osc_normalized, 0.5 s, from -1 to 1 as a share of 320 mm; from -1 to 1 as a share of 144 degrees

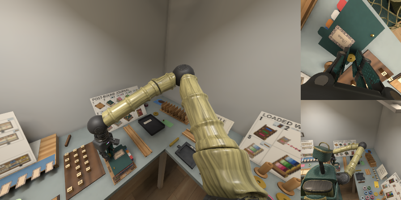R 545 1 76, 2 1 -100, -58 82 0, 20. Base. Head -29 30. Camera 130 -44 632, 76 -42 -50, -49 -87 0

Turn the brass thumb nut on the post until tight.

[0.001, 0.000, -0.001, 0.006, 0.004, -0.385, 0.71, 0.000, 0.000, 0.000, 0.000, 0.000]
